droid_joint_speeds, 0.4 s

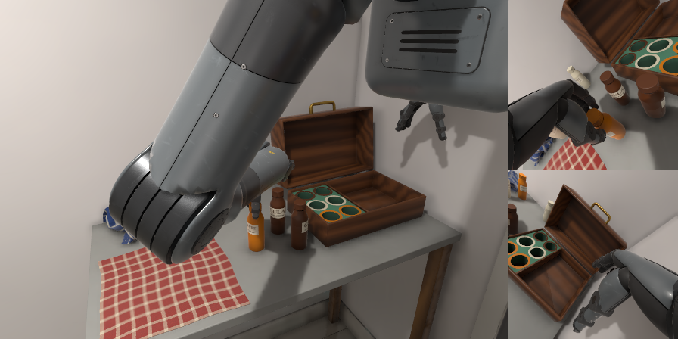R joints -43 21 15 142 32 -65 -3, 322 -390 270, 0 0 -100, 100 0 0, 96, tips 17 -13 122, 29 106 124, 6 107 125, -18 107 121. L joints 9 38 -55 105 8 -46 36, 463 74 126, 0 -1 -100, -86 50 -1, 39, tips 17 -16 124, 26 -72 125, 6 -72 125, -15 -72 121. Torso joints 885. Camera -133 461 537, 77 -50 -40, -56 -83 -3

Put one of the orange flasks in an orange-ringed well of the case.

[0.00, 0.00, 0.00, 0.00, 0.00, 0.00, 0.00, 0.00, 0.000, 0.000, 0.000, 0.000, 0.000, 0.000, 0.000, 0.000, 0.000, 0.000, 0.000, 0.000, 0.00, 0.00, 0.00, 0.00, 0.00, 0.00, 0.00, 0.90, 0.001, -0.027, -0.002, -0.003, 0.019, -0.002, 0.000, 0.015, -0.001, 0.001, 0.018, 0.000, 0.000]
